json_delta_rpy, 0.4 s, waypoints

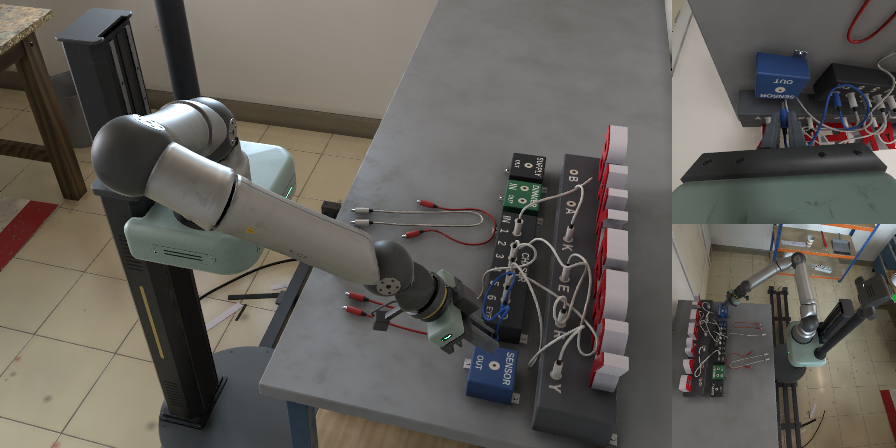R 579 -209 921, 66 22 -71, -30 95 2, 11. Base. Camera 589 -947 1764, -24 72 -65, 96 28 -4

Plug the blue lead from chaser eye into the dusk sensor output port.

{"arm": {"position": {"x": 6.8, "y": -1.4, "z": -16.0}, "rotation": {"roll": -0.1, "pitch": -0.3, "yaw": 0.1}, "grip": 0.00}, "base": {"forward": 0.0, "left": 0.6, "turn_left": 0.0}}
